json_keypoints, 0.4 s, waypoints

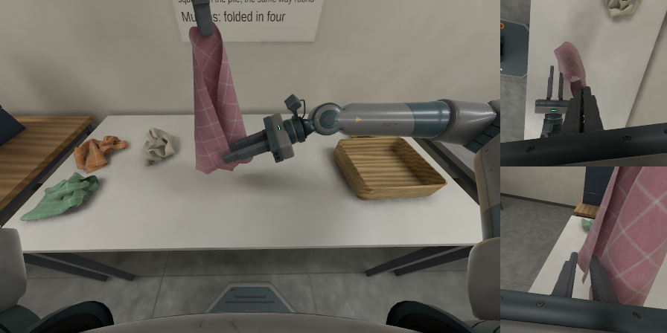R 466 60 245, -8 93 -37, 100 8 0, 23. L 523 80 511, 17 0 -98, 92 35 16, 3. Base. Head 0 49. Camera 134 -1 575, 66 0 -75, 0 -100 0
{"right": {"points": [475.5, -51.2, 289.5, 444.6, 58.0, 245.1, 487.5, 61.7, 245.1]}, "left": {"points": [502.2, 79.7, 629.3, 533.6, 83.5, 512.9, 512.6, 75.6, 509.2]}, "base": [0.0, 0.0, 0.000], "head": [-0.001, 0.850]}

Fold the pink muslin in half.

{"right": {"points": [478.3, -49.8, 260.7, 447.4, 59.5, 216.4, 490.3, 63.1, 216.3]}, "left": {"points": [502.3, 79.4, 629.3, 535.1, 83.8, 513.2, 511.2, 74.8, 509.0]}, "base": [0.0, -0.2, 0.000], "head": [-0.001, 0.848]}
